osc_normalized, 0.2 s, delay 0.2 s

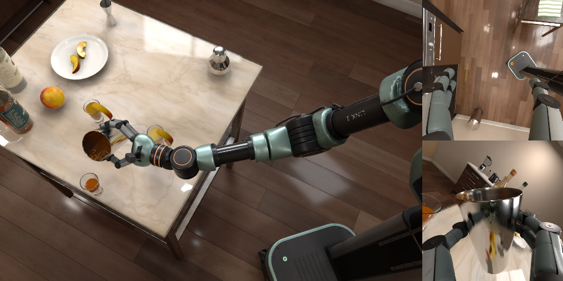R 700 -502 150, 79 -59 -13, -35 -62 70, 66, tips 0 -44 145, 12 40 147, -12 39 147. L 306 329 517, 24 -8 -97, -64 -76 -9, 126, tips 0 75 145, 12 -74 147, -12 -74 147. Camera 561 -21 1039, -14 -41 -90, -96 29 1

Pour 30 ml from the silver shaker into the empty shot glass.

[-0.119, -0.111, 0.080, 0.142, -0.164, -0.050, 0.19, 0.000, 0.000, 0.000, 0.000, 0.000, 0.000, 0.000, 0.000, 0.000, 0.000, 0.000, 0.000, 0.000, 0.000, 0.000, -1.00, 0.000, 0.000, 0.000, 0.000, 0.000, 0.000, 0.000, 0.000, 0.000]
